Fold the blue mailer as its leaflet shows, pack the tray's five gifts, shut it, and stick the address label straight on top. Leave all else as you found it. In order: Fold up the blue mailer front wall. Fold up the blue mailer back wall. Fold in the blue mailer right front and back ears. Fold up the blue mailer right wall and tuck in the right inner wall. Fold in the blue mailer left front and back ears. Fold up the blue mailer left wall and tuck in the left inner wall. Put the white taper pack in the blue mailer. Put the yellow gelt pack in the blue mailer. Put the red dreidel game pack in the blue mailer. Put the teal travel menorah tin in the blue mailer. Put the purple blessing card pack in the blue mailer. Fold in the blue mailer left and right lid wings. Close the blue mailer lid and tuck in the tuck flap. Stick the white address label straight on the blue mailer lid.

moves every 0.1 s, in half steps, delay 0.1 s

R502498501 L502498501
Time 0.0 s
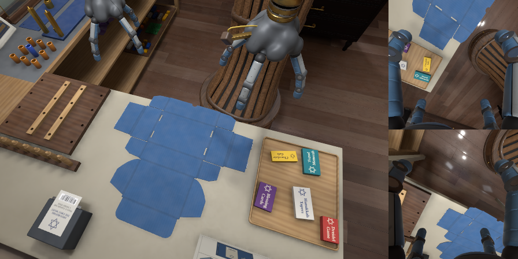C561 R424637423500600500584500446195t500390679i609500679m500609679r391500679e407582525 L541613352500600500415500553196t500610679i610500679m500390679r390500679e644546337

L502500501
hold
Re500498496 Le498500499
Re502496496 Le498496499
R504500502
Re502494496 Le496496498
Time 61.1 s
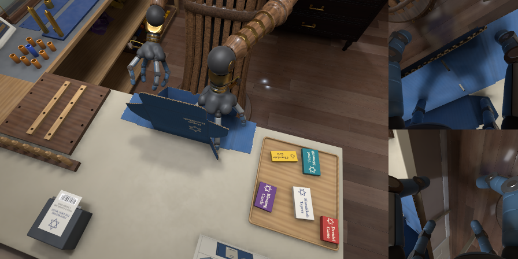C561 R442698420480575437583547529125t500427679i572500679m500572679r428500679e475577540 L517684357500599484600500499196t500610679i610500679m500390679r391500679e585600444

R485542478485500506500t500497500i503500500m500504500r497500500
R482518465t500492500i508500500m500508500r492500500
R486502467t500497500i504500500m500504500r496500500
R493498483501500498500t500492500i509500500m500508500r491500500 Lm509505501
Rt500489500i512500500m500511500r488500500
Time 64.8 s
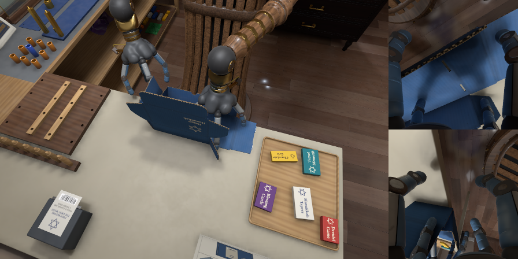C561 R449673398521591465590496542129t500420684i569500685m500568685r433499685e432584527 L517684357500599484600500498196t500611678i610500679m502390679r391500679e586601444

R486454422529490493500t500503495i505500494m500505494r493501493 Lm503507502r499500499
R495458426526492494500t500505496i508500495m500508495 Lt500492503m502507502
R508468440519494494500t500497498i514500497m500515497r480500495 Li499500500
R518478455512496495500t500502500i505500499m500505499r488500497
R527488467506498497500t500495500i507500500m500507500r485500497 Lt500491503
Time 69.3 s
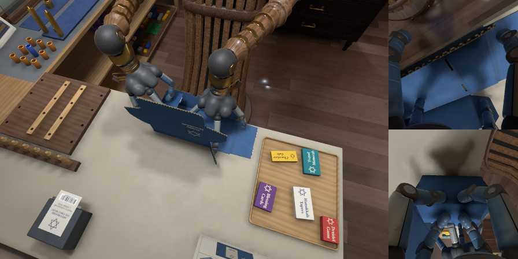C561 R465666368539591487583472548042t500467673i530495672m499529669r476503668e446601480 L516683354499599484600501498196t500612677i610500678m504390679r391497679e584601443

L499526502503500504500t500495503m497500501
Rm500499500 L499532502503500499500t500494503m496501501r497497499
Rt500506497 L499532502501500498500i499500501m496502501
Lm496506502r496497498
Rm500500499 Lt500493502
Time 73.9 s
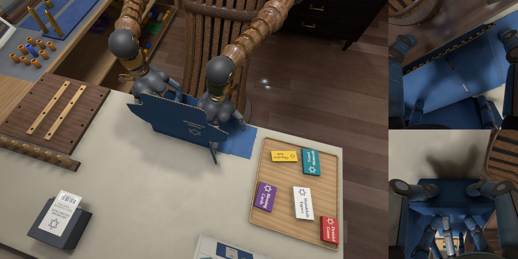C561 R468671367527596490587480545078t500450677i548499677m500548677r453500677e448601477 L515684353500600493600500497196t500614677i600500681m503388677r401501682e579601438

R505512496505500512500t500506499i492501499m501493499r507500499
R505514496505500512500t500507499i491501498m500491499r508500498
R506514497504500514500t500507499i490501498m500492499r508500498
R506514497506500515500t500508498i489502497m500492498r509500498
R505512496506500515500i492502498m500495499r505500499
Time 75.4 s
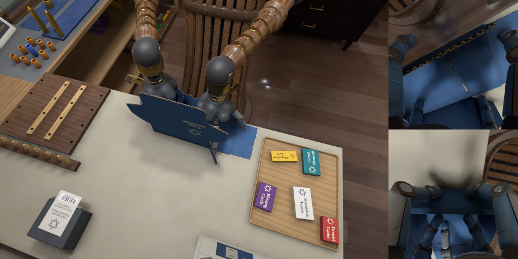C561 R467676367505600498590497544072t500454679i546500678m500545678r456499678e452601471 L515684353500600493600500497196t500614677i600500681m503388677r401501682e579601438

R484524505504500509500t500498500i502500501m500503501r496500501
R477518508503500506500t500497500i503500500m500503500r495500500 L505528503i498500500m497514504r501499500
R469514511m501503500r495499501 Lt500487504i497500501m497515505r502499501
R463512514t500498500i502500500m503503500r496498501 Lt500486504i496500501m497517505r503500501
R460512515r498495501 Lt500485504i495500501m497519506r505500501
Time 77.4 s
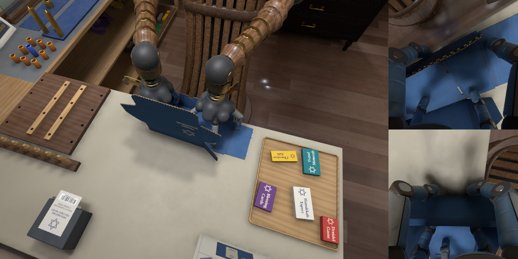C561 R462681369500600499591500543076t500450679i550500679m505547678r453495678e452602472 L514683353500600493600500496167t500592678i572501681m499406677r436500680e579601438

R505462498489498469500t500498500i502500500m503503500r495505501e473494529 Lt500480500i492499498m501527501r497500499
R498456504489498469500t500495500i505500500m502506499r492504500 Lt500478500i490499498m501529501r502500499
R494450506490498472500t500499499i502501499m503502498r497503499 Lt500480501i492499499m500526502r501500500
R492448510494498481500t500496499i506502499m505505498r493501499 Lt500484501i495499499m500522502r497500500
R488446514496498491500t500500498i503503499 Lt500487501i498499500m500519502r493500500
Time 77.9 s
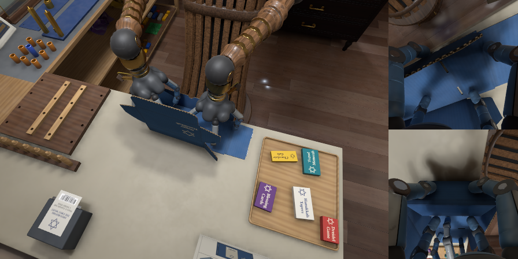C561 R464671368524597490589482543097t500441680i557497679m500557680r444501679e446600479 L514683353500600492600500496155t500585677i573501679m500411677r436500678e579601438

R475444521498498499500t500497498i507504499m506506498r491499499 Lt500489501i499499500m500517502r493500500
R459446530501500507500 Li500499500m500516502r493500500
R442446539500500516500t500493500i509502500m499508500r493499500 Lt500490501i501499499m500515502
R431444540499500522500t500496501i504500500m496504501r498499500 Lt500491501i501499500m500514502r496500500
R421450520500504521500t500492501i507499501m495508501r494499501 Li501499500
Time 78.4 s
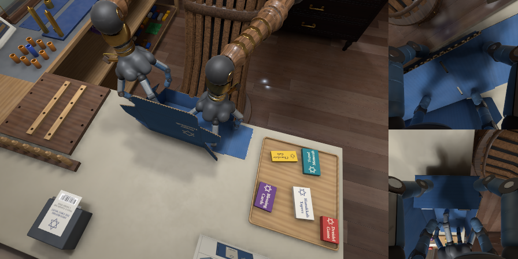C561 R454655375522597488589486543110t500435678i566501678m505565678r434501678e441599487 L515684352500600492600500497155t500585677i575501679m500411677r427500679e579601438

R413456500501508519500t500489500i510499500m497511500r490500500 Lr498500500
R410458490502508522500t500485500i515499500m498516500r484500500 Li501499500m500513502r498500500
R411460483502508522500t500483500i517500500m499518500r482500500
R416462470499508518500t500483500i518500500m500519500r481500500 Lt500492501
R422464455499506515500t500482500i519500500m500518500r481500500
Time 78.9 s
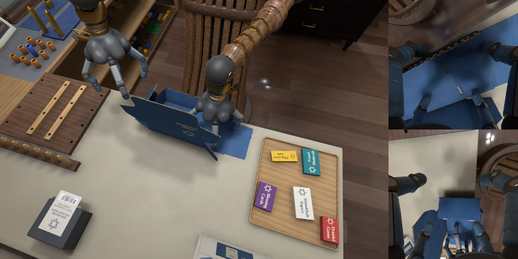C561 R430643377503599487593503538144t500418679i582500679m500582679r418500679e442599485 L515684352500600492600500497155t500585677i576500679m500411676r424500679e579601438

R435472435500504512500t500485501i519500500m500518500r482500500
R450480420500502509500t500484500i517500500m500516500r483500500
R463486414
R468488412499500506500t500496500m500505500
R470488409499498506500t500498500e557478379
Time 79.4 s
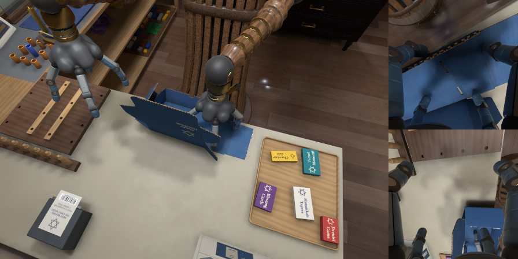C561 R413636359495599486593509535195t500392679i609500679m500608679r391500679e456600458 L514684352500600492600500497155t500586677i576500679m500411676r424500679e579601438

R470488404497498505500e547468380
R479494400e533462390
R488500400500498504500e520460401
R519514415e518468430
R552532430504498502500
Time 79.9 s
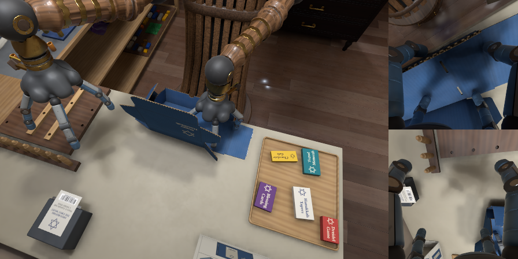C561 R406634333494599486592511537195t500390679i610500679m500610679r390500679e467591426 L515684352500600493600500497155t500586677i577500679m500411676r424500679e579601438

R574544447504498500500
R584546459504496500500
R585548465504496500500
R584550466507498499500e526488482
R583550468508498498500e527484476
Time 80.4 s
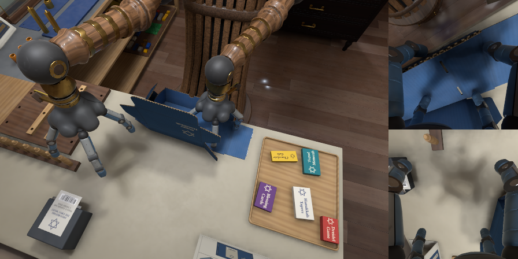C561 R424645319495599491591509540195t500390679i610500679m500610679r390500679e472587419 L515684352500600493600500497155t500585677i577500679m500411676r424500679e579601438

R586546467506496497500e525482475
R585548474505498498500e522482480
R588548480505498498500e520484484
R590546490504498497500e522488489
R589544496505500496500e523490492
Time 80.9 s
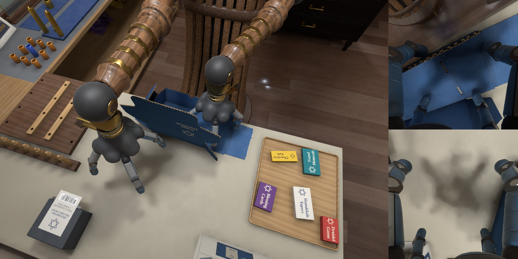C561 R448659311497600498591504542195t500390679i610500679m500610679r390500679e479582412 L515684352500600493600500497155t500585677i577500679m500411676r424500679e579601438

R588546502506500497500e523490492
R587544504505500498500e521490491
R567532519504500497500e518500510
R543520535 Lr499500500
R525512541 L507530504498500499500t500494502i502500500m499511503r497500500
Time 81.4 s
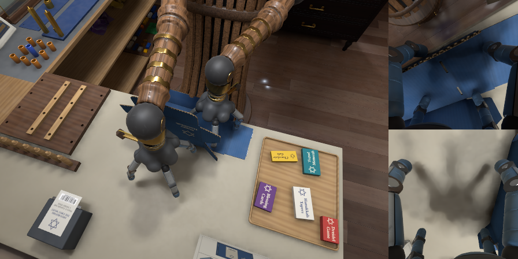C561 R471671312499600504591500542195t500390679i610500679m500610679r390500679e485580411 L515684352500600493600500497155t500585677i577500679m501410676r424500679e579601438

R521508541 L506528506497502501500i503500500m499510503
R511506529 L506526506496504500500t500501501i509500500m499504502r490500500
Ri501501499 L505526503496504500500t500498501i504500500m500508502r496500500
Rm503503499 L504524502496504500500t500503501i509500500m501503503r491500500
Rm504504498 L504522502496506500500t500500501i504500500m502507503r495500500
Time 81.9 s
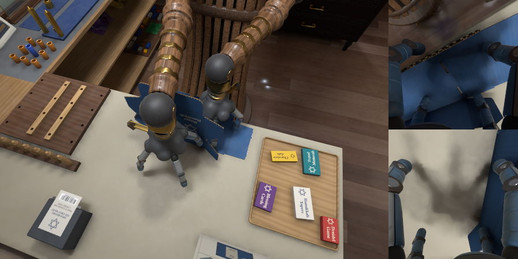C561 R476673320499600503591499542195t500390679i608498680m497607680r390500679e486585420 L515683353500600490600500496155t500585678i583500679m499410677r418500679e580601439

Ri502503499 L504520502496506500500t500506501i510500499m502502503r489499499
Ri502503499m504505498 L504518502494506499500t500503501i502500500m503505503r494499499
Ri503503499m505506498 L504518502494508499500t500509501i505500500m504499503r488498499
L504516502494508499500t500513500i507500500m504492502r484498498
R505502507500498500500i503504499m505507498 L504516505t500523498i515500500m504484501r478498497
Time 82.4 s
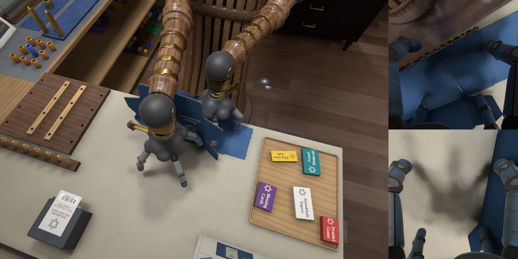C561 R476673320500600503591499542195t500390679i609499679m498607680r390500679e486585420 L515683353499599487600500493157t500588679i591500679m498411679r410501679e582601441

R508502514500496500500m505507497 L505516507499502497500t500524497i520500499m505477499r474498495
R511502517500494500500 L504516509499498497500t500515498i518500499m505472497r477499495
R511502517m506510496 L500514509t500504500i508500500m504479496r484499496
R509502516502494501500i500499500m506511495 L500510509500498496500t500498502r493499498
R510502515m506513495 L501508507501496498500t500496502r500499500
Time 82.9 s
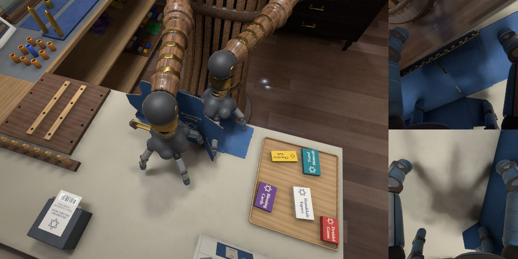C561 R478673322500600503590499544195t500390679i611502678m499604681r390500679e486586422 L516684354498599485600500493196t500614677i616500677m502383677r378500674e584601443

R512502516500494500500i499498501m507514494 L501506507500496500500t500494503i496500502m500501500r504499502
R511502517500492500500m507517494 L502508508500496500500t500493503i496500502m498504501r506499503
R508502514m507518493 Lt500492503i495499502m497506501r507499503
Rm508520492 Lt500491503i495499501m496508502r507499503
R504504509m508522491 L498508499499498502500t500491503m496510503r507499502
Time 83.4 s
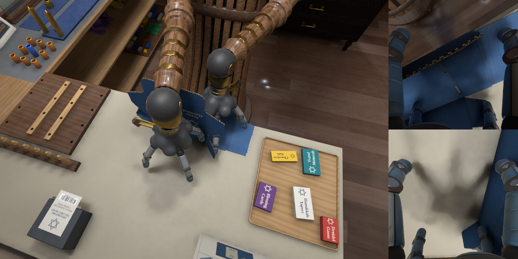C561 R480673324500600503589499546192t500390679i610500679m498602682r390500679e486587425 L517684355500599485600499495196t500614678i612501679m503380676r383500677e584600443

Rm508523490 Lt500490503i497499500m497511503r505499501
Rm508525489 Lt500489504m497511503r504499501
Rm508526488 Lm498512504
Rm508527487 Lt500488504m498512504r500499499
Rm508528487 L497506501t500487504i500499500m498513505r499499499
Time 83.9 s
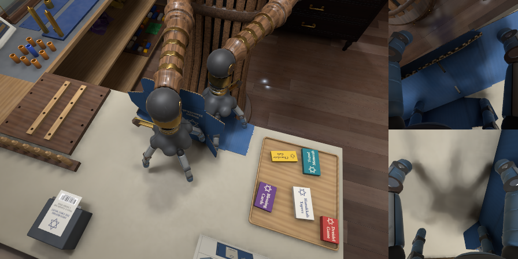C561 R480673324500600503589499545193t500390679i610500679m499603682r390500679e486587425 L517684355500599485600499496196t500614678i608500679m500385676r392500680e584600443

Rm509529486 L496504500498500495500m498514505
Rm508528486 L495500497498500492500t500487504i501499500m498514505r496498498
R507502508500492500500m508528486 L495502497498500492500m498515506
R510502508m507527486 L495502497498500492500t500495502m497515507r494496498
R511502508503492499500m507526486 Lt500498501m496515506
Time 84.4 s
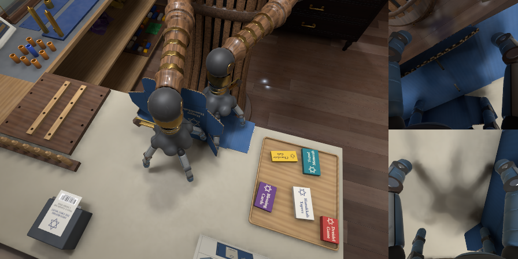C561 R480673324499600503589500546195t500390679i610500679m501609679r390500679e486588425 L517683356502599486600498496196t500603681i610499679m502387677r395502680e584601443

R512502507503490499500m506524486 Lt500500501i499501501m494514506r493495498
R512504507 Lt500502500r494495498
R511504506501492498500 Lt500503499m493512504r495495498
R508502507m505523488 Lt500504498m492511503r496495498
L499508497498498492500t500504498r497495498
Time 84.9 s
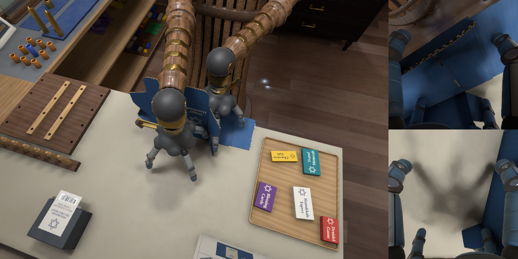C561 R482674324499600503587500549195t500390679i610500679m502612677r390500679e486587425 L516683356500599486600499495192t500604681i611500679m503393680r389501679e584600443

Rm504521489 L500512496497498496500t500504498i498500501m491509502
L500514496498498499500t500503499m493507502
Rm504519491 Lm496505501
Rm504518491 Li498500501m497503501r497497498
Lt500501500m498502501
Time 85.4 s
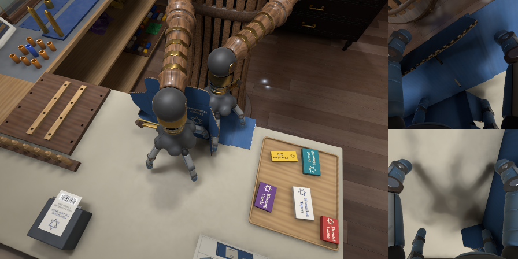C561 R482674324499600502587500550195t500390679i610500679m501614677r390500679e486587425 L516683356499599485600501496194t500609679i611500679m497396681r390499679e585600444

Rm504517491 Li497500501m499501501
Rm504516492 L501512498m500500501r498498499
L503516499m500499500
Rt500501500i499500500m503513494r501500500 L502522501m501498499r498499499
R482494488t500506500i493500500m500496500r507500500 L501528503m501498499
R449484461t500512500i488500500m500487501r512500500e496476450 L501532503m501497499r498499500
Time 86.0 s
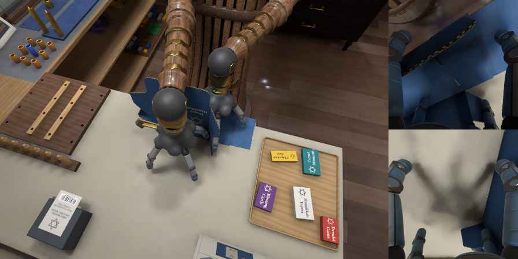C561 R482674324499600503587499550195t500390679i610500679m501612678r390500679e486587425 L516683355499599485600501496196t500610679i609500679m497395681r390499678e585600444

R423468453500498500500m500483502e490478451 Li498500500m502496498r499499500
R411454467495500502500t500508499i490500499m499486501r510500499e481494476 L503534504m503495498
R406450485492502502500t500505499i490500499m499488500r510500499e478506499 L503534504r501499501
R407448495492504502500t500505500i489500500m500488500r510500500 Lm504496500
R407448499494506503500t500506500i488500500m500488500r511500500 Li499499501m504497500
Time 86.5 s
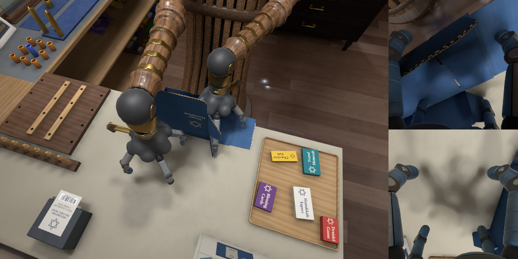C561 R462665316499600500586501550172t500404679i594500679m500596679r406500679e482584418 L516684355500599485600500496196t500610679i609501679m497392679r388500678e584600443

R406448506494506503500t500507500i488500500m500488500r512500500 Lm505497500r502498501
R407452515492504502500t500508500i488500500m500488500r511500500
R409454521492502502500t500508500i488500500m500488500r512500500e478512515 Lm506501500r502498500
R407456524492504502500t500508500i488500500m500488500r512500500e481508510 Lt500499500i497498502
R407456524494504503500t500509500i488500500m500488500r512500500e478508506 Lm507501501
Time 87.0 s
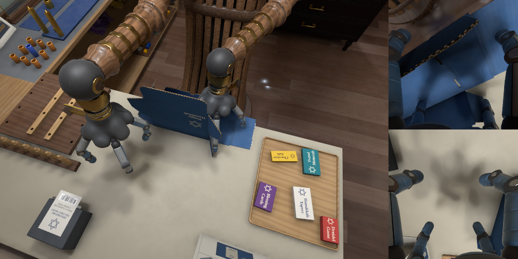C561 R436651318496600492588507546143t500415679i576500679m500577679r422500679e475588421 L516684355500599485600499496196t500611678i611501678m497388678r390500679e584600443

R407456524494502503500t500509500i488500500m500488500r512500500e475508504 Li496498502m507502501
R410456526492502502500t500510500i488500500m500488500r512500500e476506503 Li494498502m508503501
R423464545494502499500t500510500i488500500m500488500r512500500 Lt500498501m508503501
R445474572496502495500t500511500i495500500m500489500r511500500 Lt500498502i494498503m509504502
R476490590499500493500t500512500i495500500m500495500r505500500 Lr498499499
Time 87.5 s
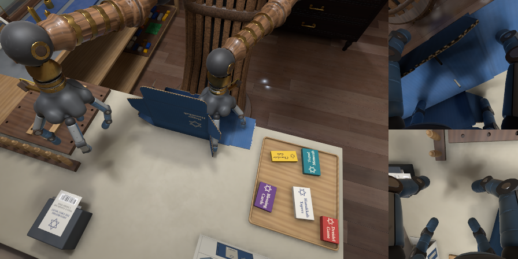C561 R412639327495599485589511544111t500429679i559500679m500560679r440500679e469590424 L516684355500599485600499496196t500611678i611500678m498388678r392500679e584601443

R508506598500498491500t500512500i496500500m500496500r504500500 Lt500497502i494498503m510505502
R526516598502498488500t500507500i499500500m500499500r501500500
R529520600505496487500t500505498i488500497m500488497r512500497 Lm511506502r497498499
R530520599505496487500t500502500i499500500m500499500r501500500 Li493497503
R529518593503496486500t500503500i496500499m500496499r504500499 Lt500497501i492497503m512507502r497498499
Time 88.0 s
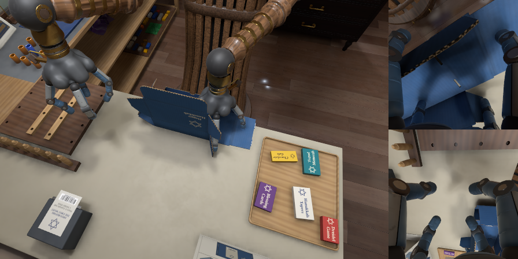C561 R413640353503599485589504545089t500444678i553500679m500552679r448500679e460599451 L516684355500599485600499496196t500611679i611500678m498387678r392500679e584601443

R533520591503496486500t500510498i489500497m500489497r510500497 Lm512508503
R537528591502496483500t500502501i503500501m500503501r497500501
R545540580503496479500 Lt500496501m512509503
R557558558503496474500r491500502 Lm512510503
R566572534503498470500 Lt500496502
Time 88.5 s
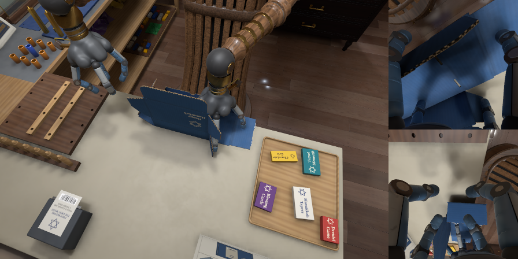C561 R423647378516598486587492548080t500448679i549500678m500548678r452500678e443600483 L516684355500599485600499496196t500611678i610500679m499387678r390500679e584601443

R568580517503498470500 Lt500495502m512511503r497497499
R558566507502498476500
R530534503500498487500 Lt500495502m510512504
R509510500500500496500 Lm510513504
Lr499497499
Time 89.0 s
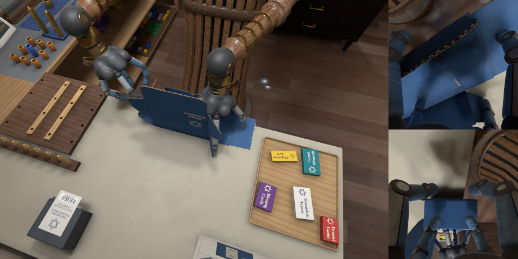C561 R438663383537592489582473550085t500447679i552500679m500552679r448500679e441599490 L516684355500599485600499496196t500611678i610500679m501387678r389500679e584601443

Lt500494503m510514505
Lr499497500
Lm509515505
R509504496499500497500 Lm509516505
R525514488499500493500 Lt500493502
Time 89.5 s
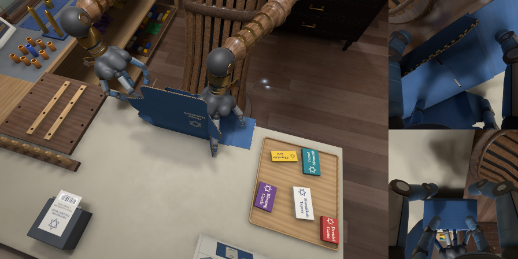C561 R438663383537592488583473549085t500447679i552500679m500552679r448500679e441599491 L516684355500599485600499496196t500611679i610500679m501387678r390500679e584601443

R538518484499500490500 Lm509517505
R546508482498500492500e497500496
R550498484 Lm508518505
R550496484 Lr500497499
R550498484m500501500 Lt500492502m508519505
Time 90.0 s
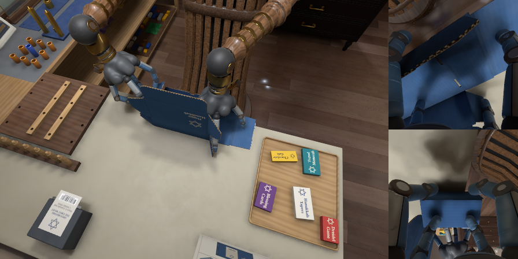C561 R448665379543589487581468550085t500447679i552500679m500552679r448500679e441599489 L516684355500599485600500496196t500611679i609500679m501388678r390500679e584601443

R551500482
R549502481i501500500m500502500 Lm508520505
R544506483501500503500 Lt500491503i495498503
R538510484502500508500t500498500i502500500m500503500r498500501
R532512488503500511500m500501500 Lt500490504m507521506
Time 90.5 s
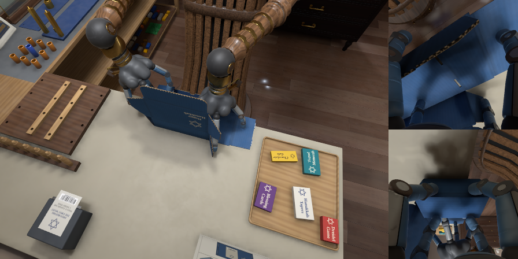C561 R461665375542590488581469550087t500447679i553500679m500553679r448500678e443599486 L516684356500599485600500496196t500611678i610500679m501388678r391500679e584601443

R524516490504500514500t500502499i497500499m500498499r501500500
R515522490506500519500t500507498i492500498m500492498r507500498 Li492498503m507521506
R509526491507500524500t500513497i483500496m500483496r516500496 Lt500489504m507522506
R506526494507500529500t500520494i473500491m500473491r528499490 Li491498503r498496500
R504524497509500530500t500522492i469500488m500470488r531499488 Lm506522507
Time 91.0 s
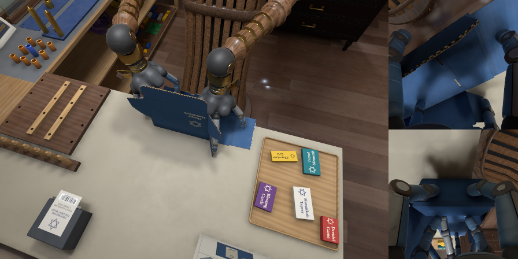C561 R466671372527596492585480548077t500451678i548500678m500548677r452500678e446600481 L516684356500599485600500495196t500611678i611500679m501388678r391501679e584601443

R503522499511500531500t500514495i479502492m500483494r517499494 Lm506523507
R503524499508498527500t500509498i488503497m501498501r502498501 L504532502t500488504
R501526498504498518500t500500502i499504502m502511507r489498507
R496530500503500511500t500496503i506504504m502515507r484497507 Li494498502m506523507
R487528502t500493503i509504504m501512505r487498505 Lm506524507r499495499
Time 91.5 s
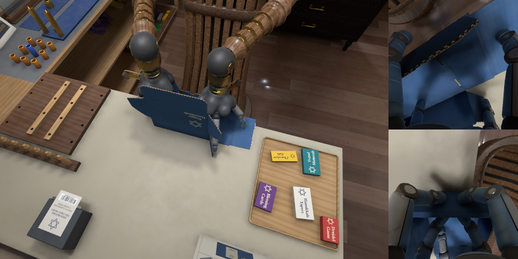C561 R464677373503600499588498548041t500467674i529497672m500528672r472500672e449601476 L516684356500599484600500495196t500611678i609500679m501389678r390501679e584601443

R478520506501500503500t500493503i509501503m500507503r493501502 Lt500487504i495498502
R470512509t500490503i512499504m500510503r490501503 Li496498502
R470506509t500491502i511499503m500512503r489501502 Li497498502m505525507r499496499
R479502505m501512502r489500502 Lt500487504
R490502501m502508501r493499501 Li496499502m505526507
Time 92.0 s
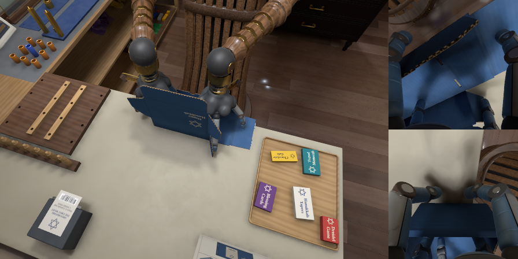C561 R459681374500600500588500548072t500455678i544500678m498546679r454501679e448601477 L516684356500599485600500495196t500611679i609499679m501388678r391500679e584601443

Ri502500500m503503500
Rr499498500 Lt500486504
R501500498m504498500r501498500 L500500500500500500500i494499502
Rm504497500r502497500 Lm505527506
Rm503496500r503498500 L499508497i497500501m503519504r498497499
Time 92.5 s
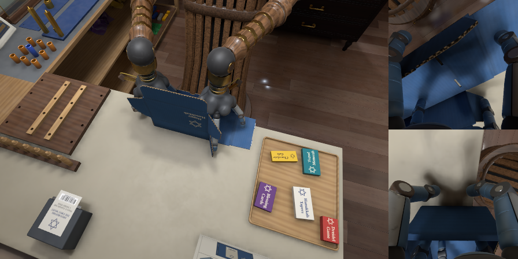C561 R458682375500600500588500548082t500452679i548500679m499554680r447501680e448601477 L516683356499599485600500495189t500604681i608499680m503396681r391499679e585601444

Rm502495499r504500499 L502510501t500498501i500501500m500512503r497498499
Rm502494499 Lt500500501i501501499m499509502
R496500503m502493499r504501499 L504514502t500501500i502501499m498507502r497499499
R490498506498500499500 L505528503499498497500t500503499i503500499m498504501
R485496507499500497500m502492498 L507542504t500504499m497502501r498499499
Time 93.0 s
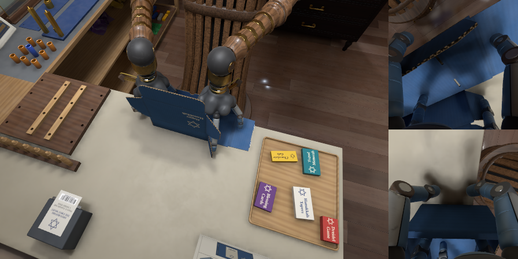C561 R458681374500600500588500548081t500452679i548500679m500552680r450500679e448601477 L515682355499599485600501495180t500602682i607500680m504402682r390498679e584601444

R482494508498500495500m502492498r503499500 L509544505500498496500t500505498i502500499m496499500
R481492506498500492500m503491497 Lt500506498m495496500r498499499
L510544503t500508497i501500500m494494499
R490498501m506489497r506497498 Lt500508497m494492498
Rm507488497r507496498 Lt500507498m494491498
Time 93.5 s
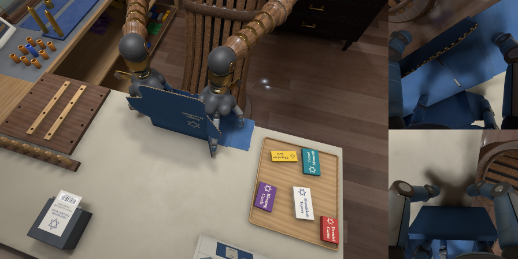C561 R456680376505600498588497547081t500452679i548500679m497553680r449503680e446600480 L516683355498599484600501495186t500606680i609500679m503401682r389499678e585600444

Rm507488496 Lm494490497
Rm508487496r507495498 Lm495492498r500499500
Rr508495498 Lt500501500i499500500m497495499
Rm508486495r508495497 L505534503t500498501m499498500r501500500
R490496501m509486495r508495497 Lm500501501r501500501
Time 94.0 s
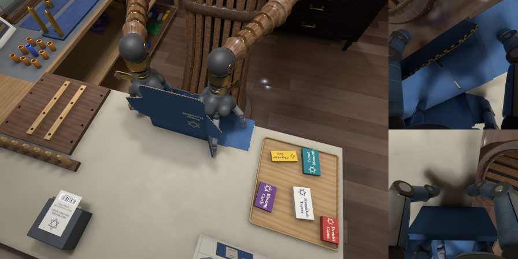C561 R456680376505600498588497547080t500452679i548500679m498552680r450502680e446600480 L516684355500599484600500495196t500613677i611500679m497387678r389500678e584601443

R486494504502502501500m509485495r508494497 Lt500497502m502504502r501500501
R484494505t500499500i501500500 Lt500496502m503505502r501499501
R484494505501502503500 Lt500496502i498500500m503506502
R485498506503502504500m510485495r509494497 Lt500496502m504508503r501499500
R488502505503500504500 Lt500496502i498500501m505510504r501499500
